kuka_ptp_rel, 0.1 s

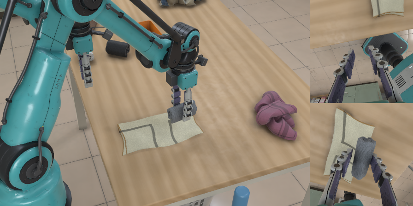R joints 19 33 138 0 90 17, 517 -346 106, 0 -1 -100, -58 -81 1, 44. L joints -29 21 128 0 90 -15, 455 -55 181, 0 0 -100, -70 -72 0, 34. Torso joints 181. Camera -363 -686 937, 68 33 -65, 43 -90 -1

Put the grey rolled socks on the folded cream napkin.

R: PTP_REL {A1 -1.38, A2 1.30, A3 2.63, A4 0.01, A5 0.00, A6 1.38}
R: GRIP(38.8)
